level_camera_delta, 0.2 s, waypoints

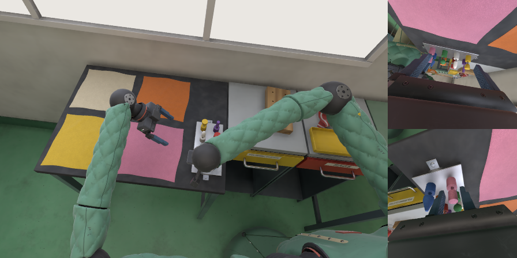R 90 796 329, 4 94 34, -99 -1 13, 36. L -49 746 434, 70 70 -9, 13 0 99, 110. Base. Camera 1709, 6 86 51, 100 -7 0

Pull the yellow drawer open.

R500500500499499499500 L500500500500499501500
